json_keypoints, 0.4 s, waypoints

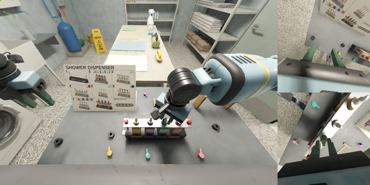R 367 -120 953, 1 0 -100, 65 76 0, 24. L 381 357 1055, 1 -1 -100, 15 -99 1, 52. Base. Head 0 48. Camera 182 0 1334, 67 0 -74, 0 -100 0
{"right": {"points": [366.2, -119.3, 1073.0, 352.7, -136.3, 953.0, 381.1, -103.1, 953.1]}, "left": {"points": [380.2, 358.1, 1174.9, 386.7, 321.6, 1055.2, 375.9, 392.9, 1054.6]}, "base": [0.0, 0.0, 0.000], "head": [-0.001, 0.838]}

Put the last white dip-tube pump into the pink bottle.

{"right": {"points": [371.2, -132.3, 1118.0, 357.0, -148.6, 998.0, 387.1, -116.9, 998.1]}, "left": {"points": [380.2, 358.1, 1175.0, 386.8, 321.6, 1055.3, 375.9, 392.9, 1054.7]}}
